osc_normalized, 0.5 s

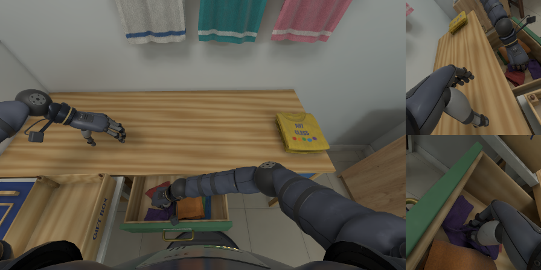R 302 172 665, 0 -5 -100, 2 100 -5, 0, tips 15 38 126, 22 52 126, 4 51 126, -12 47 121, -28 49 109. L 460 351 953, 0 0 -100, -19 98 0, 88, tips 15 5 124, 21 -98 125, 4 -98 125, -12 -98 122, -27 -95 107. Base. Head 0 54. Camera 123 0 1464, 58 0 -81, 0 -100 0

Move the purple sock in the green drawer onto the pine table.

[-0.006, 0.007, 0.037, 0.000, 0.000, 0.000, 1.00, 0.001, 0.000, -0.008, 0.001, -0.007, 0.000, 0.000, 0.000, 0.000, 0.000, 0.000, 0.000, 0.000, 0.000, 0.000, 0.000, 0.000, 0.000, 0.000, 0.000, 0.000, -0.84, 0.000, 0.000, 0.000, 0.000, 0.000, 0.000, 0.000, 0.000, 0.000, 0.000, 0.000, 0.000, 0.000, 0.000, 0.000, 0.000, 0.000, 0.000, 0.000, 0.000]
